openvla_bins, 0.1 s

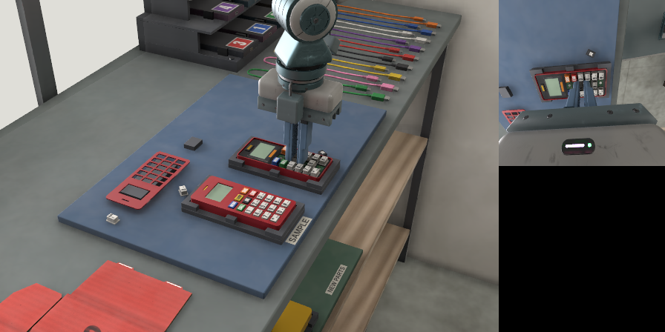R 71 -19 929, 0 82 57, 89 26 -38, 7. Camera 556, 0 -82 -57

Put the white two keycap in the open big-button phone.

128 128 128 128 128 128 40
